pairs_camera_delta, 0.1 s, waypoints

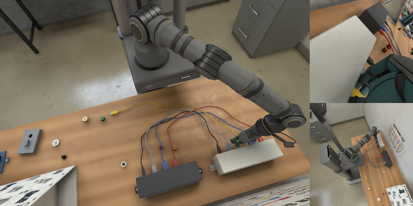R 348 165 704, 8 48 87, -98 21 -3, 11, tips 11 27 104, 17 50 106, 3 51 105. Base. Camera 769, -8 -48 -87

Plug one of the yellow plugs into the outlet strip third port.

position x=+3 y=+7 z=-6 rotation rx=+0.0 ry=+0.7 rz=+1.1 grip=-11 thumb thumb_x=+6 thumb_y=+33 thumb_z=-18 index index_x=-1 index_y=-24 index_z=-12 middle middle_x=+1 middle_y=-11 middle_z=-6 | base forward=+0 left=+0 turn_left=+0.0
